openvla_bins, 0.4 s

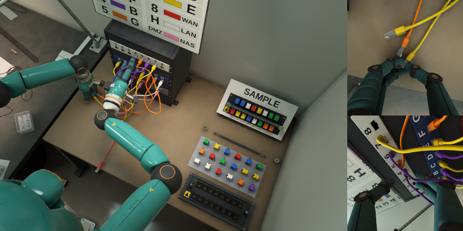R -164 -189 1060, 28 -87 42, -47 25 84, 43, tips 0 -30 145, 12 29 147, -12 30 147. L -376 -94 1311, -4 44 90, -19 88 -44, 0, tips 0 7 144, 12 -10 147, -12 -2 144. Base. Camera 1171, 3 -43 -90

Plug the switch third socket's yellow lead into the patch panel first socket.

121 155 121 87 202 90 88 128 128 128 128 128 128 128 128 128 128 128 128 128 128 128 0 128 129 129 128 128 128 128 128 128 128 128 128
